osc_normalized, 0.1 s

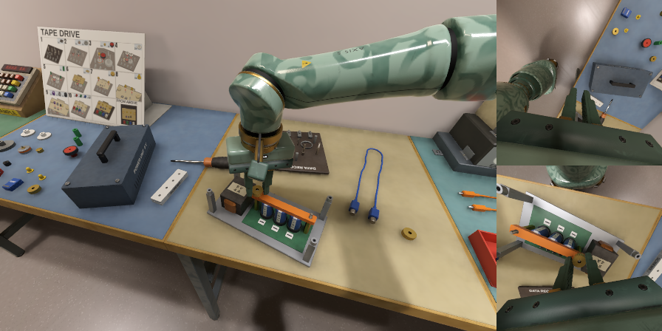R 490 -19 922, 0 0 -100, -15 99 0, 23. L 439 361 1124, 0 0 -100, 100 0 0, 12. Base. Head 0 43. Camera 203 0 1255, 73 0 -68, 0 -100 0

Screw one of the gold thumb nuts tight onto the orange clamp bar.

[0.000, 0.000, 0.000, 0.000, 0.001, -0.318, 0.68, 0.000, 0.000, 0.000, 0.000, 0.000, 0.000, 0.79, 0.000, 0.000, 0.000, 0.000, 0.000]
